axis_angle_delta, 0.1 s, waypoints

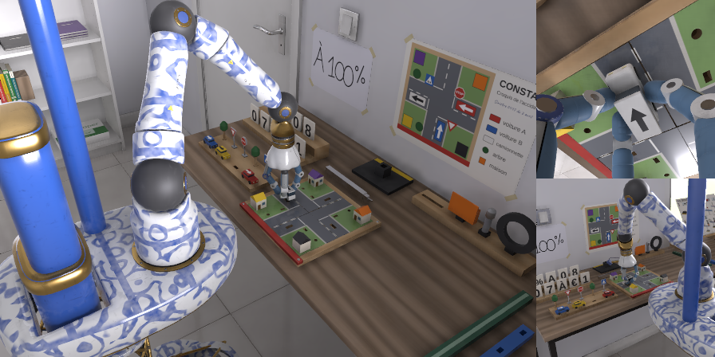R 426 88 47, 0 -5 -100, 51 -86 5, 21, tips 0 -17 144, 23 13 147, -12 3 142. Base. Camera -178 -778 827, 44 69 -57, 84 -54 0

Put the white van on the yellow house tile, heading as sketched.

position: 0.1 -0.2 -0.3; rotation: 0.62 -0.20 0.76 3.9; gripper: 0.5; thumb: 0.0 0.0 0.0; index: -1.7 -1.0 -0.8; middle: 0.6 0.7 -0.1
base: 0.1 0.0 0.0
